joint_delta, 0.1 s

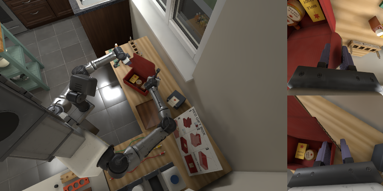R joints 70 19 -80 77 34 -55 -127, 710 -37 178, 72 20 -67, 28 -96 0, 27. L joints 68 30 -63 62 65 -74 1, 719 250 175, 32 -15 -94, 43 90 0, 26. Torso joints 416. Base. Camera 114 -374 1333, 33 26 -91, 57 -82 -3

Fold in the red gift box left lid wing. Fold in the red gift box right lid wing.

R495469505497455430579492 L499492494523465473624493 B500500500
